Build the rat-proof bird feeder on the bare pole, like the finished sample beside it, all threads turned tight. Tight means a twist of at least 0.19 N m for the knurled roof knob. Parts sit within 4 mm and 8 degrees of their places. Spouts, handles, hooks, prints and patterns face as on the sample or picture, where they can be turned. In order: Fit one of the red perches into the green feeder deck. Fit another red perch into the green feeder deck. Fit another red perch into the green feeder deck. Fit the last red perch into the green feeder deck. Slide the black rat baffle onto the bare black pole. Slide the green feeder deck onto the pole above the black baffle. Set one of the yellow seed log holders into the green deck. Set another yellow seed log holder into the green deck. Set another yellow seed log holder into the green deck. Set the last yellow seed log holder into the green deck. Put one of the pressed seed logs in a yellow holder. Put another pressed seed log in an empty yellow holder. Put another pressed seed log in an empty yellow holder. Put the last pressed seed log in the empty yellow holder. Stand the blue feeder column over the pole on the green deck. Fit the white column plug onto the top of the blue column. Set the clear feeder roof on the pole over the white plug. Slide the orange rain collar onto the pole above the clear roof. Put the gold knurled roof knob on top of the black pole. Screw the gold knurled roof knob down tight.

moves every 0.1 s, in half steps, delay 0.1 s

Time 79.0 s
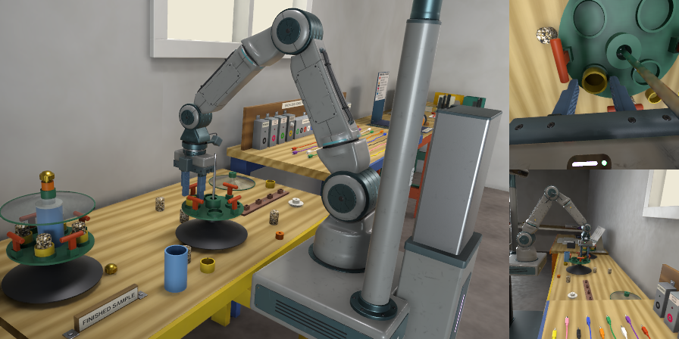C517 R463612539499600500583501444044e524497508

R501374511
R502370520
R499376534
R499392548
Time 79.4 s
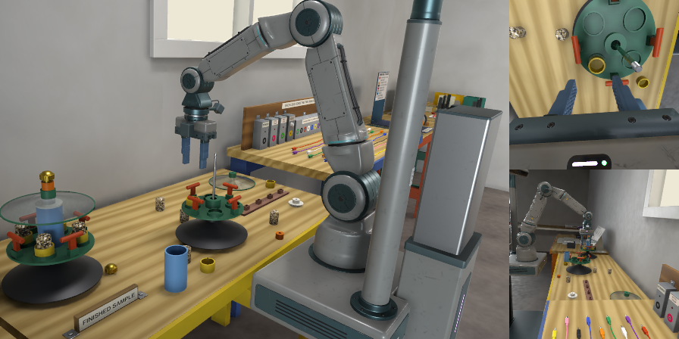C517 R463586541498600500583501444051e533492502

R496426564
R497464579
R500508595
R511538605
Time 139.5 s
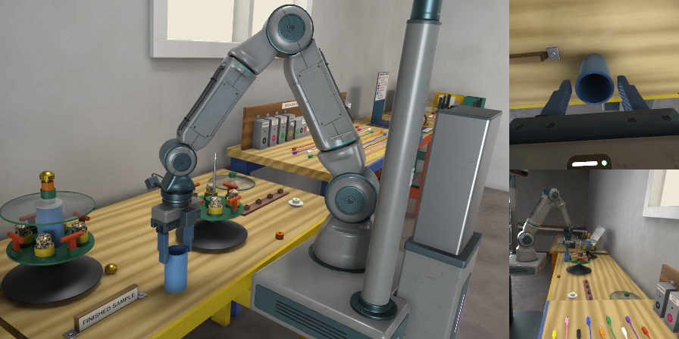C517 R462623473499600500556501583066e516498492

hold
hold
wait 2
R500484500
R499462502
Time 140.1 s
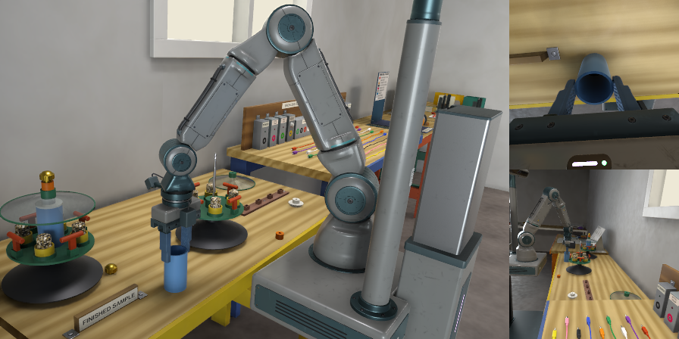C517 R462623473499600500556501583052e516498492

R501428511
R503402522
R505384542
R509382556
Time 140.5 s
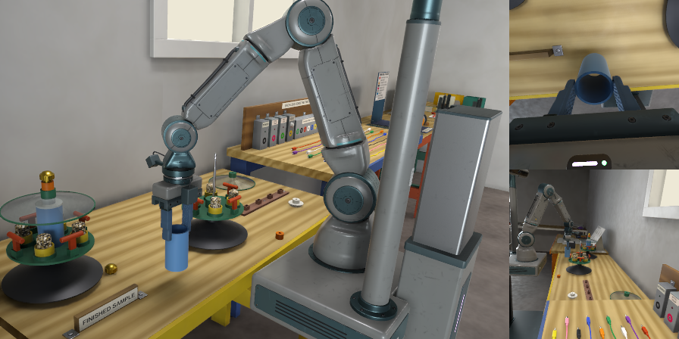C517 R463608476499600500556501583052e526493491

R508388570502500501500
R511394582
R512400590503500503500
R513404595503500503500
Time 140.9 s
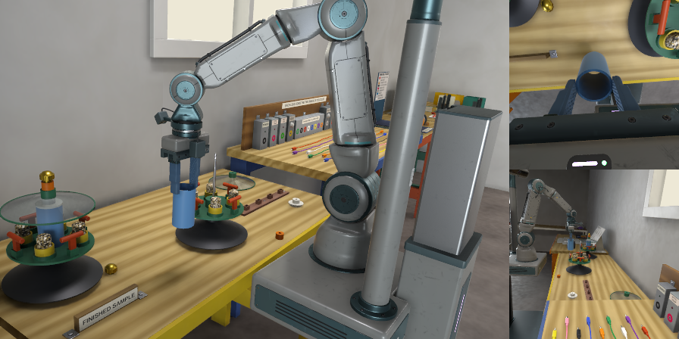C517 R465586491498600501556501583051e543488488

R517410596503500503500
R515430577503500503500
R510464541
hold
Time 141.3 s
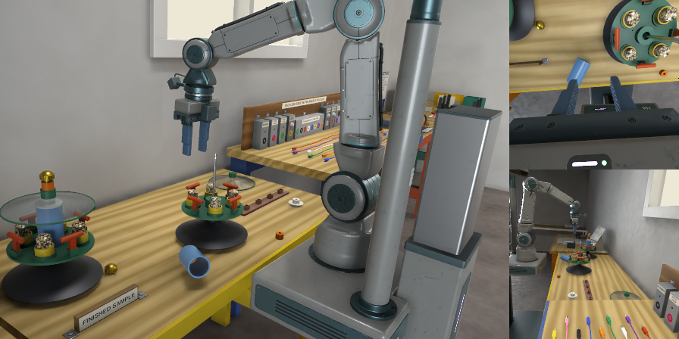C517 R468569507495600502556501583046e552486485

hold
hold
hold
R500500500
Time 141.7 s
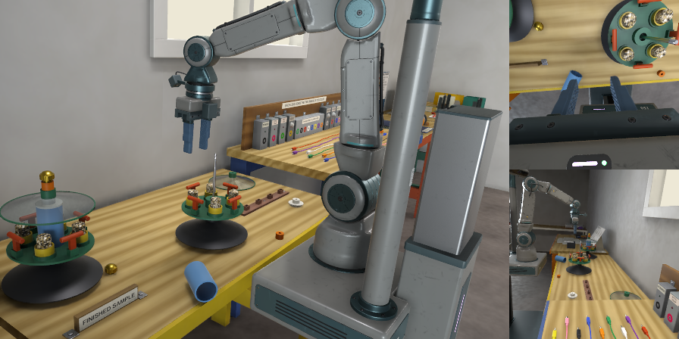C517 R468569508495600503556500583046e552486485

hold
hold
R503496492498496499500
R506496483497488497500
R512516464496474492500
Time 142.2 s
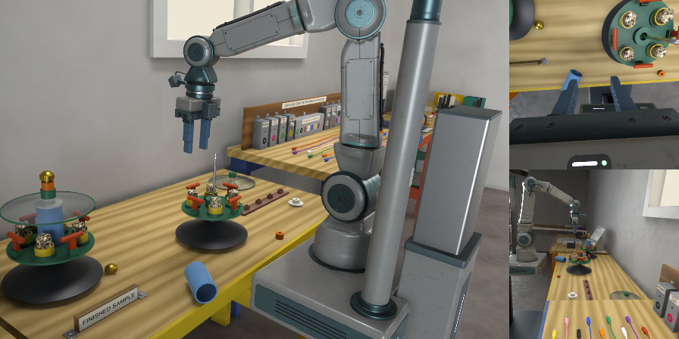C517 R468569507496600502555501584046e552486485

R518544447494458487524
R521568437494442481500
R523574438493432477500
R521572442496424473500
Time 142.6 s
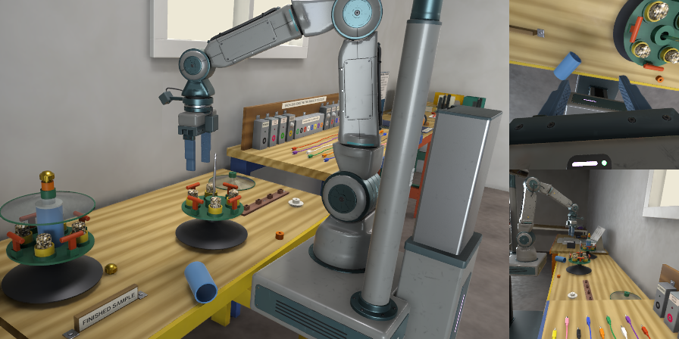C517 R472578496506600499526500597070e550487485

R523568444499422472500
R524562447503420472500
R523558449507420473500
R523552451511418474500
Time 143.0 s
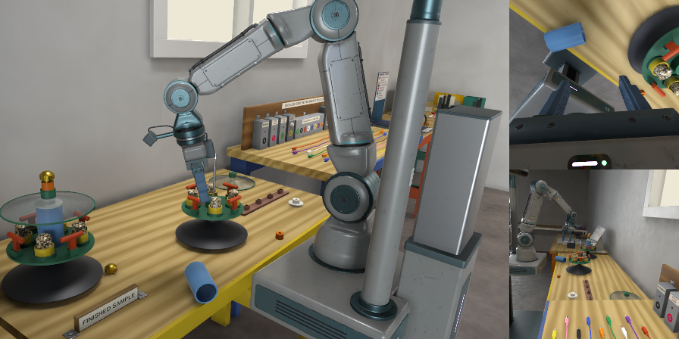C517 R476590487522597505479499598070e538489489

R520550452515418475500
R518548451518418478500
R517546449519420481500
R518544447522420484500
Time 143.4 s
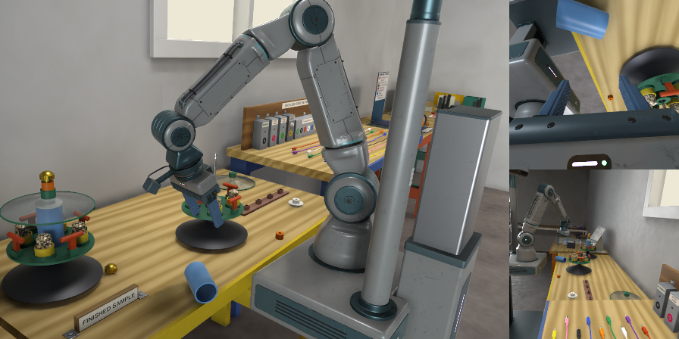C517 R480602476528590533424499566070e526493489

R516544446525420487500
R515546442526420492500
R514546437527422494500
R514548433526426498500
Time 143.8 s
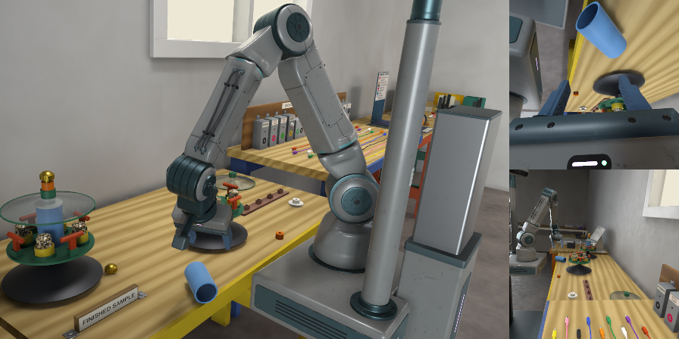C517 R483610466512581557403499522070e514499480

R513554430525430502500
R509554440518444504500
R509552454513458504500e459550434
R503542480508474503500
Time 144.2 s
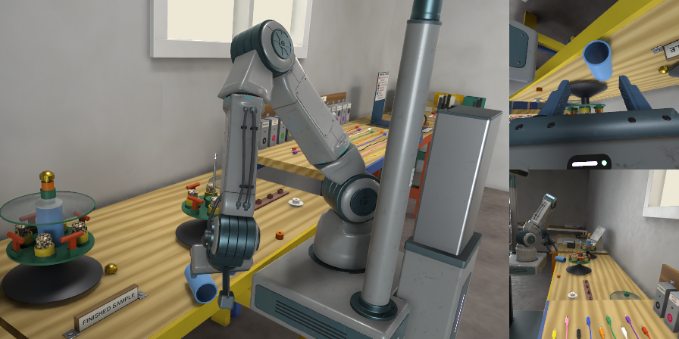C517 R486620452482570569403499475070e504508463

R499530497504486501500
R496514507
R499504504500498500500
hold
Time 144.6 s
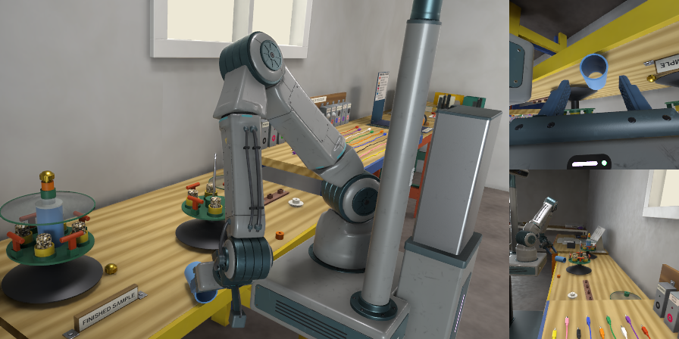C517 R485627450472567569407499463070e499513457

R500500500
hold
R497506508
R494520519
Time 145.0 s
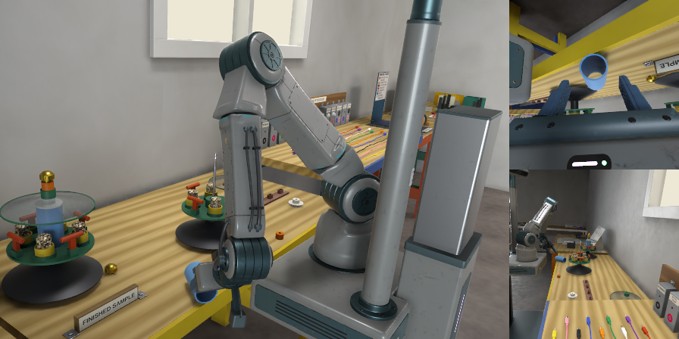C517 R485627450472567569407500462070e499513457

R487532534499500502500
R484540541
R484540543
R485536537
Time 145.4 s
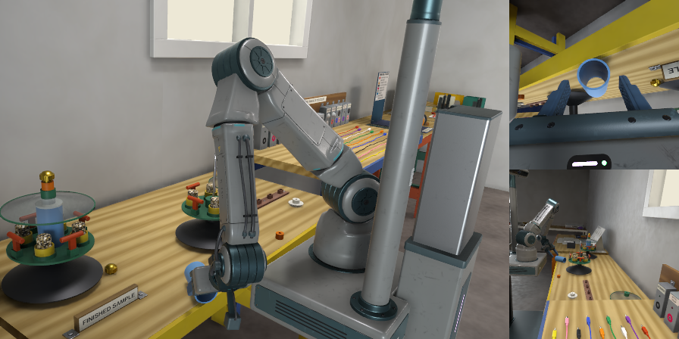C517 R483633457471567568407499462070e496516458

R489526528
R494516517
R497508509
hold
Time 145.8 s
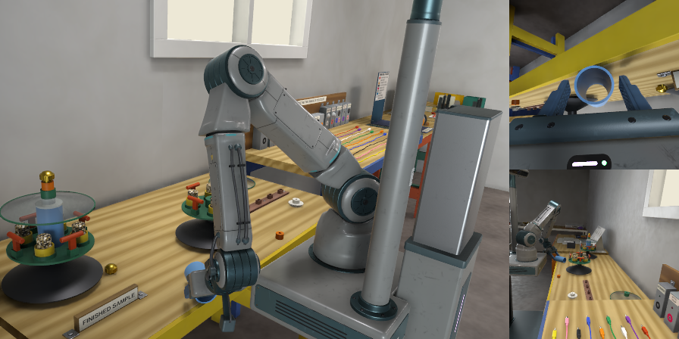C517 R481638462471567569407499462070e492520460

hold
R500500500500500500475
hold
hold
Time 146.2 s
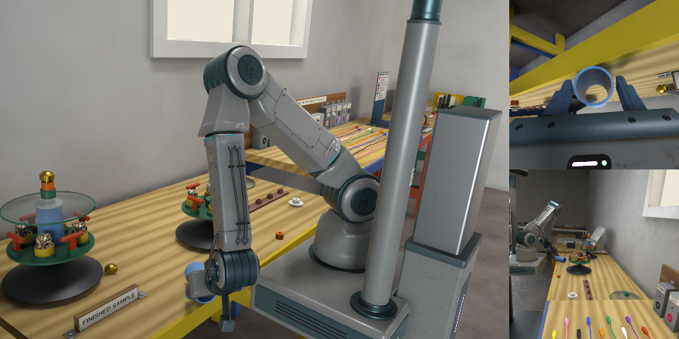C517 R481638462471567569407499462062e492520460

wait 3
R500484500498502499500
R499464502496504499500
R503430505489510496500
R504404508481518494500
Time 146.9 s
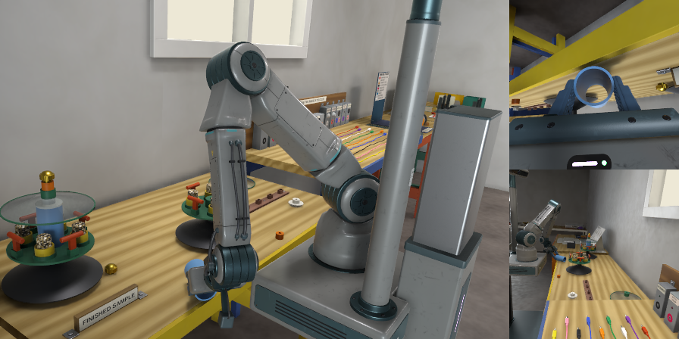C517 R480635462472568568407499463052e494517462

R505386516473526491500
R504384527467532491500
R502390539462536494500
R500400551458538494500
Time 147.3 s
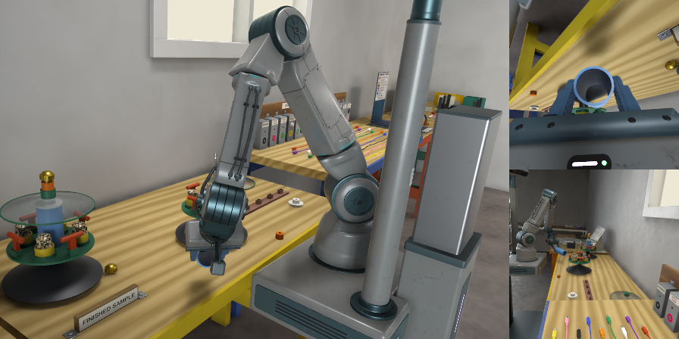C517 R481615465486580558402499479052e515498477

R497414566455540496500
R492426575454542499500
R492434582453542503500
R492436582453542508500
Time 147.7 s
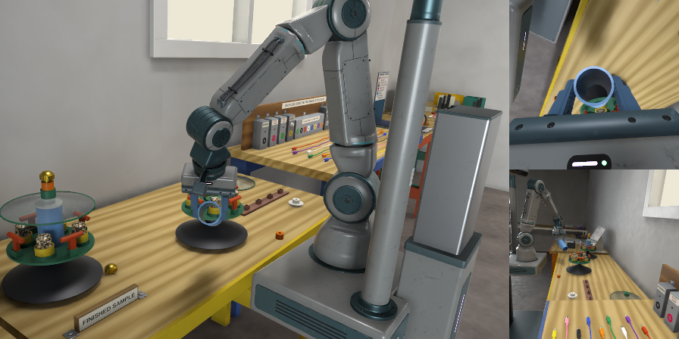C517 R481597477501594533400499507052e545487483

R494436582452544511500
R494434582453544516500
R496434581454544518500
R496430581457544522500
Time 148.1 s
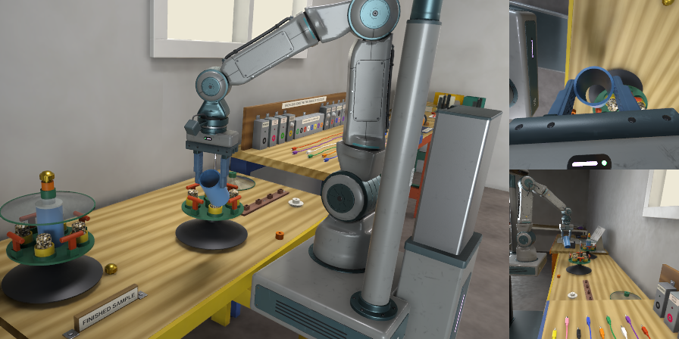C517 R479584494498600500407498536052e557486479

R498428582458544524500
R499424584461542529500
R499422586463542530500
R500424589467540531500
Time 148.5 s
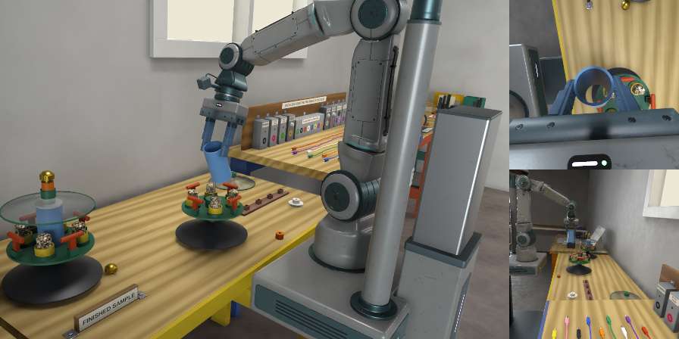C517 R479571509481595477420499560052e561486479

R501434593471538530500
R502448595477534530500
R503478587481528525500
R501514572487522521500
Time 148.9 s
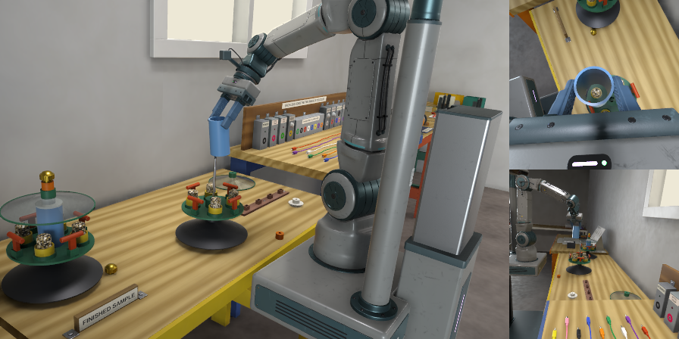C517 R479555529451580466442499581052e560486483

R500558551487520519500
R499592534489520520500
R499616516493516515500
R498624506
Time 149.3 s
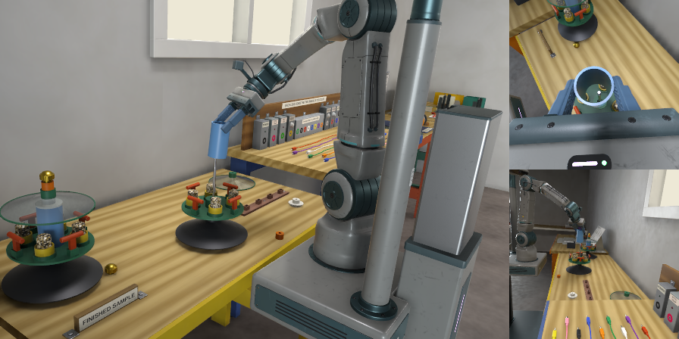C517 R479564541435568467454499589052e556486491

R500612500500502500500
R500592500
R502562501
R501540498
